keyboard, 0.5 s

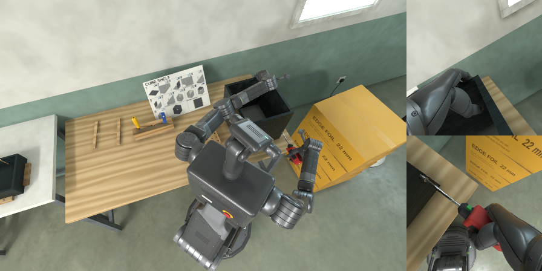R 506 1222 565, -66 75 -9, 69 64 33, 0, tips 18 38 119, 20 51 121, 5 31 98, -10 35 107, -24 47 99. L 375 1009 1002, 17 93 31, 22 27 -94, 48, tips 15 -16 124, 21 -78 125, 4 -79 125, -12 -78 122, -27 -81 109. Base. Camera 2033, -1 86 51, 100 2 0

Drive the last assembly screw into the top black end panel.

L> x15 index 0 -1 -1 little -1 -1 0
